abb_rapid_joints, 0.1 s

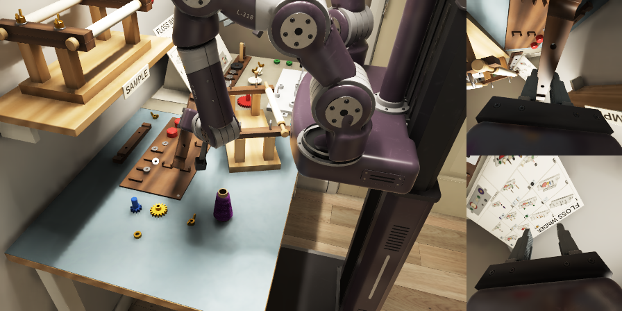R joints 41 15 19 131 -37 -50 36, 453 -392 279, 87 -14 -47, 35 86 38, 50. L joints 8 35 25 133 -53 -70 -43, 404 66 176, 57 -68 -47, 81 36 46, 27. Torso joints 734. Base. Camera 101 801 700, 19 -76 -63, -97 -26 1
T_ROB_R: MoveAbsJ [40.9,14.9,18.5,131.5,-37.4,-49.5,35.6], vmax, fine, tool0;
T_ROB_R: g_MoveTo 49.8;
T_ROB_L: MoveAbsJ [7.8,34.8,24.7,133.4,-53.1,-69.6,-43.1], vmax, fine, tool0;
T_ROB_L: g_MoveTo 27.0;
Set_torso [733.8];
Set_base [0.0,0.0,0.0];

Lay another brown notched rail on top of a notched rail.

T_ROB_R: MoveAbsJ [41.4,16.8,17.5,133.5,-52.7,-56.2,54.0], vmax, fine, tool0;
T_ROB_L: MoveAbsJ [4.2,33.4,27.0,130.8,-62.0,-75.8,-46.7], vmax, fine, tool0;
T_ROB_L: g_MoveTo 0.0;
